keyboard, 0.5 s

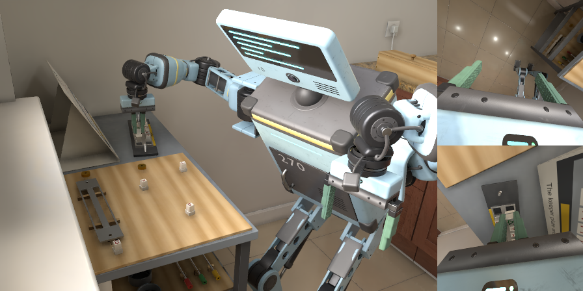R -259 615 1397, -1 100 2, -94 -1 -33, 15. L 264 468 653, 0 100 0, -68 0 74, 110. Base. Camera 697, 1 43 90, 100 -3 0

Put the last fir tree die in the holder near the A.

R> a1 f23 w7 e4 x15
